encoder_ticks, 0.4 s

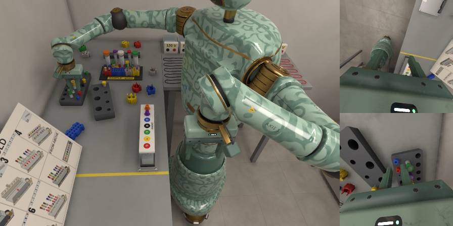R joints 89 44 -95 64 -119 97 -73, 566 -366 98, -1 1 -100, 90 -44 -1, 23. L joints 117 70 -86 117 163 -140 -11, 362 332 328, -1 0 -100, 90 -43 -1, 68. Torso joints 401. Base. Camera 619 559 805, -38 -59 -72, -87 50 5
3056,2548,969,2773,698,3149,1216,23,3381,2839,1067,3381,3906,458,1924,68,401,0,0,2048

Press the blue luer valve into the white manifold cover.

3025,2544,977,2767,699,3112,1232,23,3381,2839,1067,3381,3906,458,1924,68,401,0,0,2048
